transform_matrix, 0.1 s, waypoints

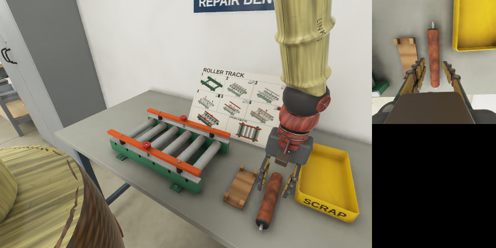R 591 -176 65, 0 0 -100, 24 -97 0, 50. Camera 174 -271 498, 56 64 -52, 74 -67 -3
matrix: 0.971 0.241 -0.001 0.591 0.241 -0.971 0.004 -0.176 0.000 -0.004 -1.000 0.065; gripper: 0.050

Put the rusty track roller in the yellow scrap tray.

matrix: 0.971 0.241 0.000 0.591 0.241 -0.971 0.004 -0.176 0.001 -0.004 -1.000 0.035
